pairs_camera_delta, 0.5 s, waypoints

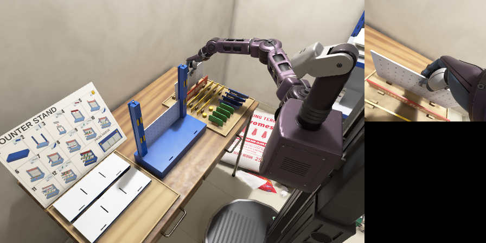R 40 -253 1272, -16 83 53, -78 -44 45, 0, tips 12 33 104, 20 45 105, 5 46 105, -8 34 51, -17 33 47. Base. Camera 873, 0 -70 -72

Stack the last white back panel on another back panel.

position x=+0 y=-5 z=-5 thumb thumb_x=+1 thumb_y=+6 thumb_z=-2 index index_x=-1 index_y=-3 index_z=-1 middle middle_x=+0 middle_y=-2 middle_z=-1 ring ring_x=+0 ring_y=+1 ring_z=-2 little little_x=+0 little_y=+1 little_z=-1
